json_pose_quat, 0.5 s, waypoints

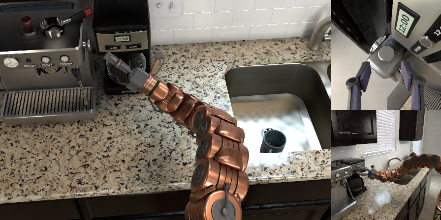R 370 -720 260, 78 -46 42, 0 -68 -74, 53. Camera 275 190 1139, -5 -62 -78, -100 8 0
{"arm": {"position": [0.370, -0.720, 0.260], "rotation": [0.176, -0.399, 0.363, -0.824], "gripper": 0.053}}

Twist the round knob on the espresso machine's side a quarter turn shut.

{"arm": {"position": [0.427, -0.752, 0.287], "rotation": [0.176, -0.398, 0.367, -0.822], "gripper": 0.030}}
